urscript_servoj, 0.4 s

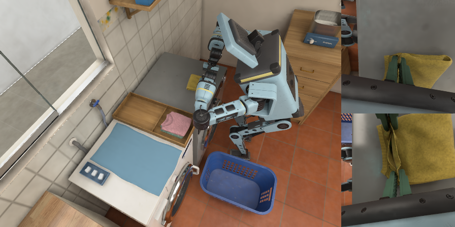R joints 123 35 -89 130 -102 71 1, 407 -34 871, 18 36 -92, 97 8 22, 8. L joints 117 39 -82 133 78 -82 -2, 406 75 870, 20 -26 -94, 97 -7 22, 6. Torso joints 322. Base. Camera 250 1072 2023, 24 -53 -82, -95 -28 -10
servoj([2.1544, 0.6042, -1.5606, 2.2708, -1.7820, 1.2333, 0.0179]) # right
rq_move(237) # right
servoj([2.0487, 0.6732, -1.4294, 2.3143, 1.3560, -1.4257, -0.0347]) # left
rq_move(241) # left
set_torso([0.322])
set_base([0.000, 0.000, 0.0000])

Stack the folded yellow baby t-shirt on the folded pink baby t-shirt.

servoj([2.1561, 0.6026, -1.5582, 2.2606, -1.7726, 1.2356, 0.0088]) # right
rq_move(236) # right
servoj([2.0515, 0.6694, -1.4274, 2.3043, 1.3647, -1.4286, -0.0408]) # left
rq_move(244) # left
